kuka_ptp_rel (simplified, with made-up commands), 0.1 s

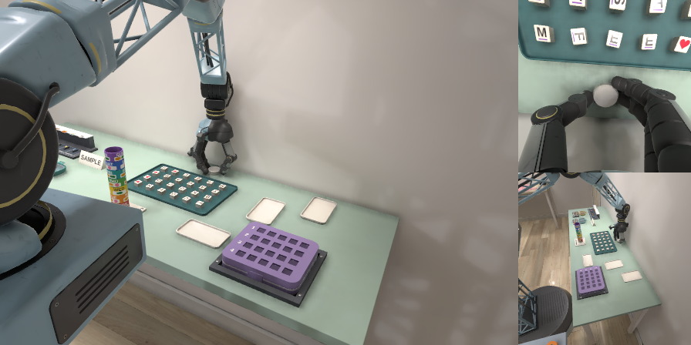R joints 2 64 13 74 -17 45 -65, 870 79 24, 0 0 -100, 16 99 0, 38, tips 0 -30 176, 30 19 177, 0 31 178, -30 123 159. Torso joints 575. Camera -148 -350 552, 87 23 -44, 29 -96 6

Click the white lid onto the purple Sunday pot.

GRIP(20.6)
SET_thumb({thumb_x 0.0, thumb_y 4.8, thumb_z -3.2})
SET_index({index_x 0.0, index_y -4.2, index_z -2.3})
SET_middle({middle_x 0.0, middle_y -4.5, middle_z -2.8})
SET_ring({ring_x 0.0, ring_y -2.8, ring_z 2.0})
